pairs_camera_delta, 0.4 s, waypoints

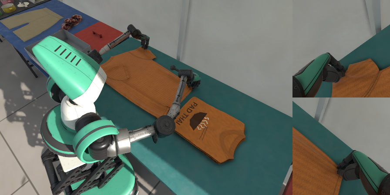R 288 -80 1183, 7 62 78, 68 -61 42, 0, tips 15 40 124, 22 51 126, 4 50 126, -12 47 122, -27 49 109. L -6 -396 1430, 4 63 77, -66 60 -45, 0, tips 14 -42 124, 22 -50 126, 5 -51 126, -13 -47 122, -28 -49 109. Base. Camera 902, -5 -63 -77

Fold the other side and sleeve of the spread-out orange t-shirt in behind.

R: position x=-11 y=-1 z=-18 rotation rx=+1.7 ry=+1.2 rz=-1.1 grip=+1 thumb thumb_x=+7 thumb_y=+43 thumb_z=-27 index index_x=-4 index_y=-28 index_z=-15 middle middle_x=+2 middle_y=-13 middle_z=-8 ring ring_x=+0 ring_y=+0 ring_z=+0 little little_x=+0 little_y=+0 little_z=+0 | L: position x=-22 y=-9 z=-43 rotation rx=+0.2 ry=+0.5 rz=+0.2 thumb thumb_x=+7 thumb_y=-42 thumb_z=-27 index index_x=-4 index_y=+27 index_z=-15 middle middle_x=+0 middle_y=+14 middle_z=-8 ring ring_x=+0 ring_y=+0 ring_z=+0 little little_x=+0 little_y=+0 little_z=+0 | base forward=+0 left=+0 turn_left=+0.0
